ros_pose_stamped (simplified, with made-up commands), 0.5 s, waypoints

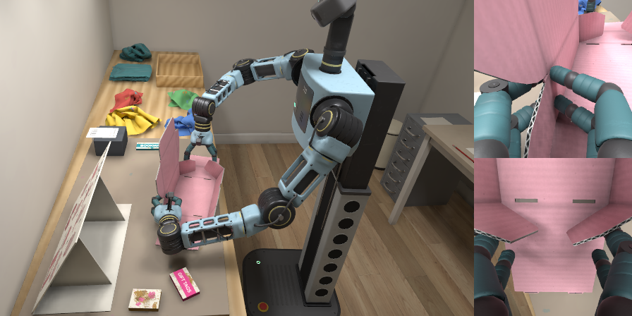R 436 -100 859, 2 20 -98, 99 -11 0, 100, tips 18 -59 133, 19 57 133, -19 55 134, -19 -55 134. L 541 131 859, 19 -96 -22, -98 -17 -14, 0, tips 19 3 124, 19 -9 129, -19 -5 127, -19 7 126. Base. Camera 403 1037 1669, -8 -82 -57, -100 4 8
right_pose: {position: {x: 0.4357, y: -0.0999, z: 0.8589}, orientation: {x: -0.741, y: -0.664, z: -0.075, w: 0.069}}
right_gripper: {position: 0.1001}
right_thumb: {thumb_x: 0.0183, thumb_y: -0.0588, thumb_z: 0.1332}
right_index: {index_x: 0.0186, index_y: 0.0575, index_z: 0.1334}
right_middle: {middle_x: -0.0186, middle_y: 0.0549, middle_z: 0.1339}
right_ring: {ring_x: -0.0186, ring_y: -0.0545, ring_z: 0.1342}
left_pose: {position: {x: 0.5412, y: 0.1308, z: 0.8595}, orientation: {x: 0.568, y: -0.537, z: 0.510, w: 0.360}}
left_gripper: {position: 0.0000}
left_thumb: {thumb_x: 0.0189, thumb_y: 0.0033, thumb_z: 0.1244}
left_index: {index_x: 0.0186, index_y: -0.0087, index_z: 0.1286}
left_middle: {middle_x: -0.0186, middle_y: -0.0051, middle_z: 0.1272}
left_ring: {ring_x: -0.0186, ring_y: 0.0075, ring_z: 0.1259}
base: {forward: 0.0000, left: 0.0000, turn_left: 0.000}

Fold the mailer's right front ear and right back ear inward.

right_pose: {position: {x: 0.4419, y: -0.0526, z: 0.8632}, orientation: {x: -0.745, y: -0.667, z: -0.004, w: 0.003}}
right_gripper: {position: 0.0624}
right_thumb: {thumb_x: 0.0181, thumb_y: -0.0424, thumb_z: 0.1338}
right_index: {index_x: 0.0186, index_y: 0.0337, index_z: 0.1338}
right_middle: {middle_x: -0.0186, middle_y: 0.0343, middle_z: 0.1344}
right_ring: {ring_x: -0.0186, ring_y: -0.0340, ring_z: 0.1339}
left_pose: {position: {x: 0.5410, y: 0.1285, z: 0.8495}, orientation: {x: 0.569, y: -0.534, z: 0.509, w: 0.363}}
left_thumb: {thumb_x: 0.0181, thumb_y: -0.0094, thumb_z: 0.1167}
left_index: {index_x: 0.0186, index_y: 0.0233, index_z: 0.1052}
left_middle: {middle_x: -0.0186, middle_y: 0.0236, middle_z: 0.1061}
left_ring: {ring_x: -0.0186, ring_y: -0.0227, ring_z: 0.1054}
base: {forward: 0.0000, left: -0.0001, turn_left: 0.000}
